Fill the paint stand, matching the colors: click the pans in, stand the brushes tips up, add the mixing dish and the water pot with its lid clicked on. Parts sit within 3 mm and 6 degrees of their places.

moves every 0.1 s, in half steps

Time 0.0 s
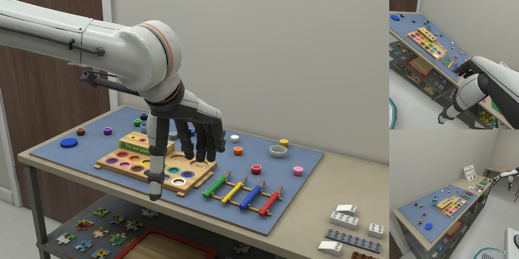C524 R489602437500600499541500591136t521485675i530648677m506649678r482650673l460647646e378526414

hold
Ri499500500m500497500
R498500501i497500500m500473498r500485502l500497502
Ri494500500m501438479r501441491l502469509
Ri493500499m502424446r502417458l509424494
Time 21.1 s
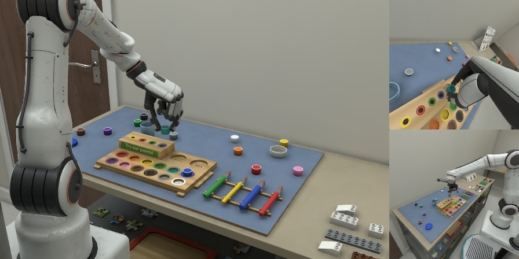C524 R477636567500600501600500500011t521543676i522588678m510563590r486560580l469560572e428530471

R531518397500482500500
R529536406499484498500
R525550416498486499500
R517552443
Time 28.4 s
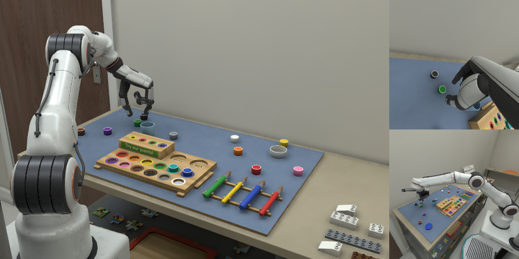C524 R446650638500600498595500533024t521535677i522598678m509562606r486557594l469556584e421567520

R491520528502498501500
R497516511
R499510502
hold
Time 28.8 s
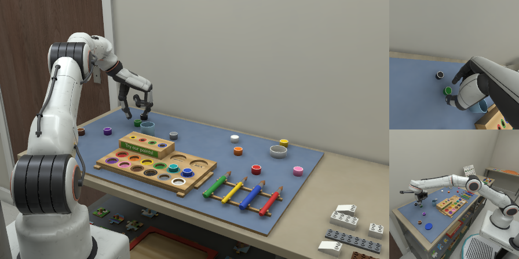C524 R445654641500600499594500533024t521535677i522598678m509562606r486557594l469556584e420573524

R501498498
R501498498502500499500
hold
hold
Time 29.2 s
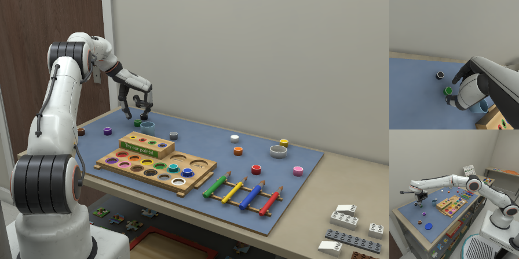C524 R445654641500600500594500533024t521535677i522598678m509562606r486557594l469556584e420573523

R503502497
R503510497
R503518497
R501520498
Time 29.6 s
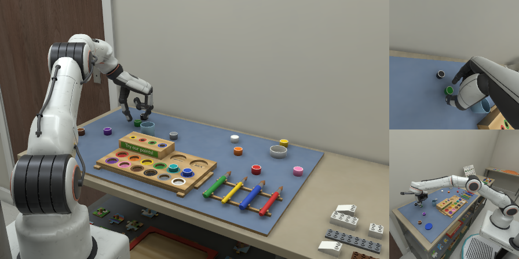C524 R445657641500600499594500533024t521535677i522598678m509562606r486557594l469556584e420574524

R501518498
R501514498t500504500i499498500
R501508496t500506500i499496500
R501504496t500506500i500495500
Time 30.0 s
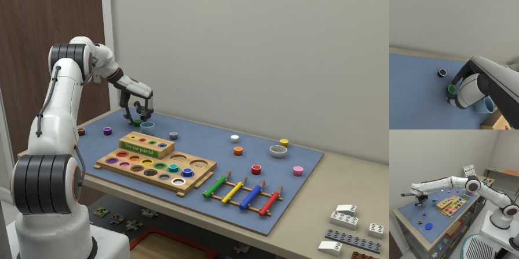C524 R445660641500600500594500533018t521539677i521595678m509562605r486557594l469556584e420574524

Rt500505500i500495500
Rt500505500i500495500
Rt500505500i500495500
Rt500500499i500498500
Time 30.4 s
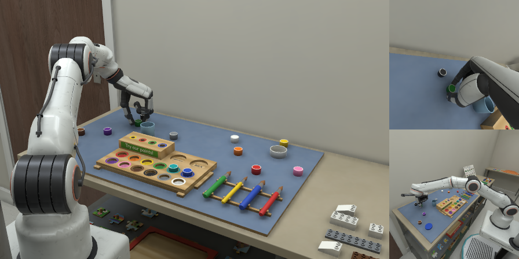C524 R445660641500600500594500533012t521543677i521591679m509562605r486557594l469556584e420574524

Rt501505498i501495498m500500499r500500499
Rt501510497i502490497m500500496r500500496l501500497
R501496498t501515496i502487496m500499495l501501496
R501490498m500500495r500500496
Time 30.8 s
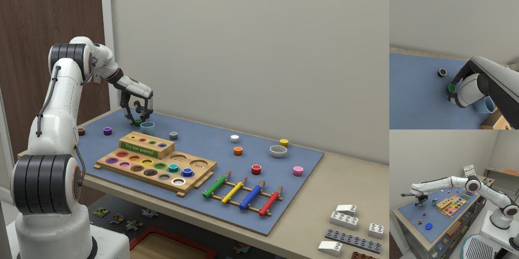C524 R445660641500600500594500533010t521544676i522590678m509561601r486557590l470557581e420574524

R501482496m500500495r500500496l501501496
R503468489t501513497m500500496r500500496
R506452477m500500496r500501496l500501497
R514438454m500500496r500501496l500501497
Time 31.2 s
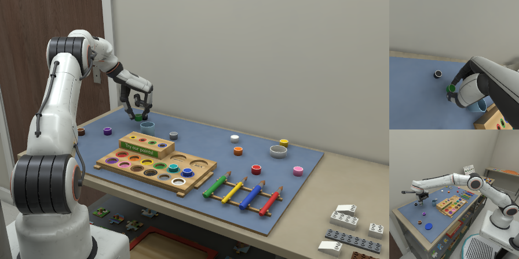C524 R446652638500600500594500534010t521544676i522590678m509562596r486558585l470558577e420570521

R522434431m500500496r499501496l500501497
R527440415m500500496r499501496l500501497
R531450406m500501496l500501497
R534462401r500502498l500501498
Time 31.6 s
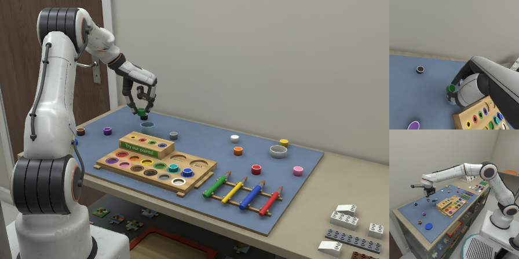C524 R452640619500600501594500534010t521545676i522590678m510563590r486558581l469559573e423550506

R531470399m500502498
R532476395498502501500
R534482394r499502499
R534488394
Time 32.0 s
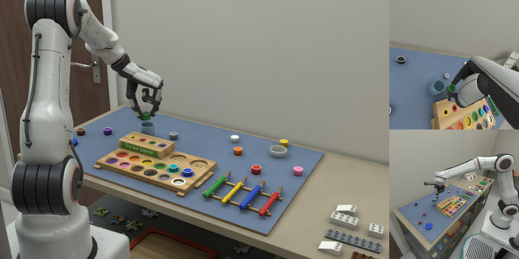C524 R459636597500600501594500533011t521545676i522590678m510564589r486561580l469560572e425536486

R534492394
R534498394
R534504394
R533514397
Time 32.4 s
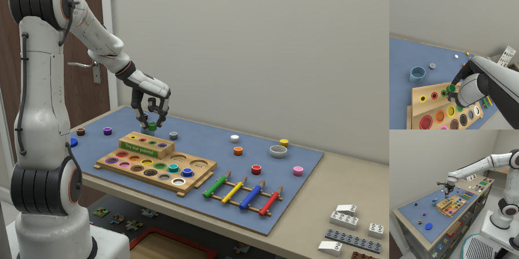C524 R466637574500600501594500533011t521545676i522590678m510564589r485561580l469560572e426529467

R533522397
R529534406
R525544416
R520550438
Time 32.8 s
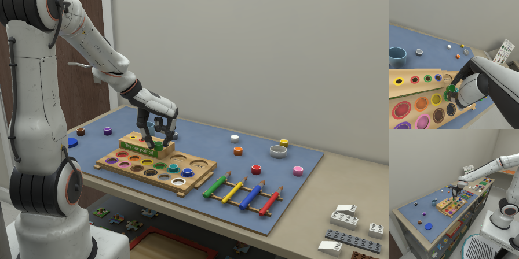C524 R472645554500600501594500533011t521545676i522590678m510564589r485561580l469560572e425527453

R512546463
R505536482
R502522493
R501512498
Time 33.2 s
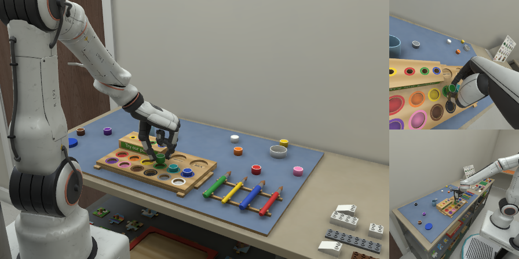C524 R473653551500600500594500533011t521545676i522590678m510564589r485561580l469560572e426527454

R500506500
hold
hold
hold
R499502498
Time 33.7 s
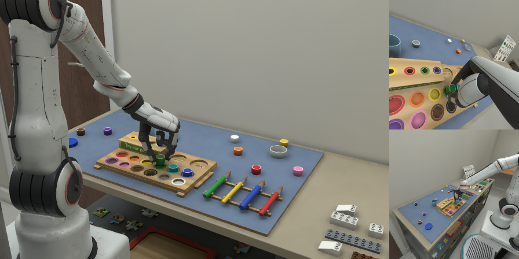C524 R473653551500600500594500533011t521545676i522590678m510564589r485561580l469560572e426527455

R497506497
R497510497
R499508498
R499506498
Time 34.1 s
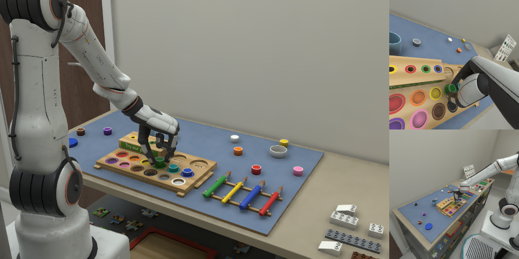C524 R472655551500600500594500533011t521545676i522590678m510564589r485561580l469560572e426527456

R499506498t501510498i501491498
R501506498t500503499i500497499
Rt500499500i500501500
R499500498t500499500i500501500
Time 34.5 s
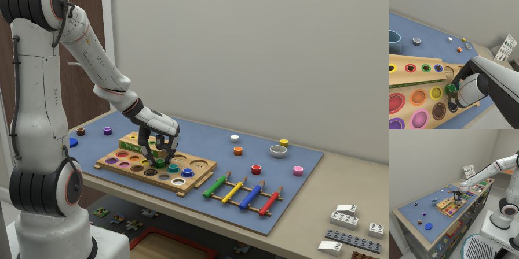C524 R473656551500600500594500533013t521543677i521592678m510564589r485561580l469560572e426527457

Rt500498500i500502500
Rt500498500i500502500
Rt500498500i500502500
Rt500497500i500501500m500498504r500498503l501498503
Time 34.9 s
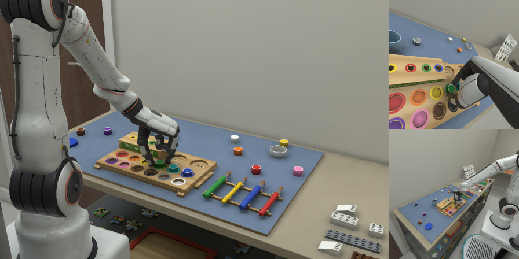C524 R472656551500600500594500533017t521541677i521594678m510564589r485561580l469560572e426527457

R501498498m499499508r501496505l500498504
R501490498r501497509l500497508
R502482499t500498500i500502500m500500504r500499506l500499505
R504480501499500502500m500497506r500500504l500500504
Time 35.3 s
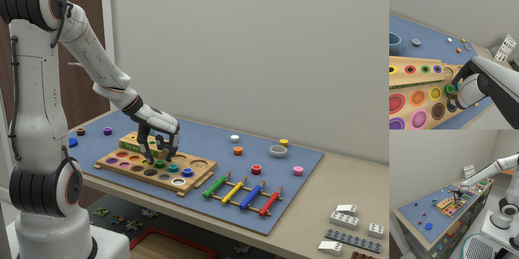C524 R473654551500600500594500533019t521538677i522596678m509562597r486557589l469557580e426527455

R507482504498500507500t501503500i500497500m500499509r500500506l501499505
R509486504497500511500t501505500i500495500
R507490502497500511500t500505500
R504494501498500507500t500504500i500495500
